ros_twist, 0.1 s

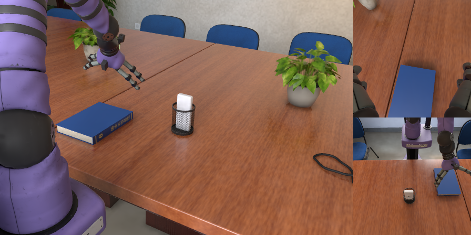R 620 229 929, 51 32 -80, 22 -95 -24, 126, tips 18 -101 127, 18 102 129, -18 100 130, -18 -102 129. Camera -256 -461 1322, 80 39 -45, 46 -89 5

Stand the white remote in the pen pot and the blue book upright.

twist: {linear: {x: -0.058, y: 0.079, z: -0.134}, angular: {x: -0.19, y: 0.47, z: 0.02}}
gripper: {position: 0.126}
thumb: {thumb_x: 0.000, thumb_y: 0.000, thumb_z: 0.000}
index: {index_x: 0.000, index_y: 0.000, index_z: 0.000}
middle: {middle_x: 0.000, middle_y: 0.000, middle_z: 0.000}
ring: {ring_x: 0.000, ring_y: 0.000, ring_z: 0.000}
